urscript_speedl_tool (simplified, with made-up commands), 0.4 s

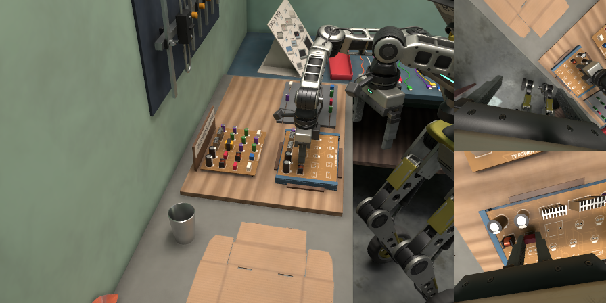R 205 838 1071, 0 100 0, 23 0 97, 21. L 316 579 834, 0 100 0, -32 0 95, 110. Base. Camera 905, -2 60 80, 100 3 0

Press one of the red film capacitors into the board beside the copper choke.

right: speedl(in_tool([0.000, 0.000, 0.023, 0.00, 0.00, 0.00]), a=5)
right: rq_move(255)
left: speedl(in_tool([0.000, 0.000, 0.000, 0.00, 0.00, 0.00]), a=5)
left: rq_move(0)
set_base([0.000, 0.000, 0.000])
